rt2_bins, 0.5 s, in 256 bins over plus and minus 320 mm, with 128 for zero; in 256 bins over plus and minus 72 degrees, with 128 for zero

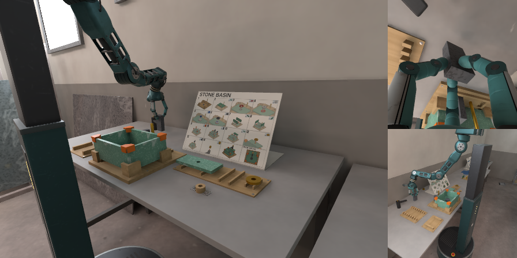R 484 245 121, 0 -9 -100, 6 -99 9, 21, tips 0 -16 151, 18 10 152, -17 10 152. Base. Camera -208 -868 383, 63 73 -26, 74 -66 -7

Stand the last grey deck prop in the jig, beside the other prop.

0 107 83 136 132 135 71 245 128 128 128 128 128 128 128 128 128 128 128 128
